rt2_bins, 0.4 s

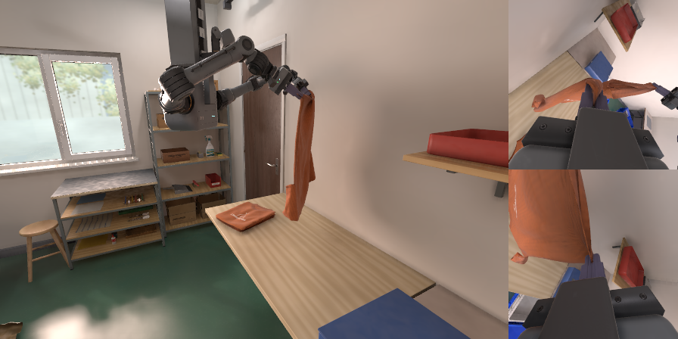R 628 -209 1601, 74 35 -58, 62 0 79, 3. L 622 209 1603, 60 -60 -53, -30 -78 55, 7. Base. Camera 785 -1273 1587, -31 91 -27, 95 31 -2

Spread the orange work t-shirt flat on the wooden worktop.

0 126 127 80 128 128 128 255 127 128 81 128 128 128 255 128 128 128
